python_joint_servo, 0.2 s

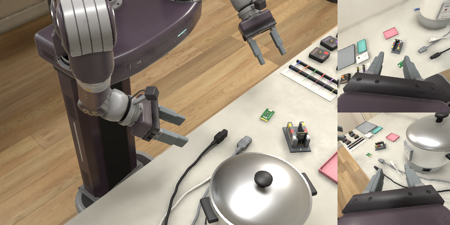R joints 34 32 47 131 -64 -67 150, 313 -137 196, 59 59 -54, 70 -72 -2, 58. L joints 51 28 45 130 -56 -65 130, 333 256 197, 77 -25 -59, -52 -78 -35, 54. Torso joints 795. Base. Camera 752 -702 976, -45 54 -71, 77 64 0
right.servo_j([0.593, 0.553, 0.815, 2.283, -1.113, -1.164, 2.619])
right.gripper.move(0.058)
left.servo_j([0.883, 0.488, 0.794, 2.277, -0.975, -1.140, 2.267])
left.gripper.move(0.054)
torso.move(0.795)
base.move(0.000, 0.000, 0.000)

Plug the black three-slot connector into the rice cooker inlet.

right.servo_j([0.610, 0.577, 0.841, 2.227, -1.140, -1.190, 2.526])
right.gripper.move(0.050)
left.servo_j([0.844, 0.492, 0.765, 2.264, -0.994, -1.079, 2.277])
left.gripper.move(0.044)
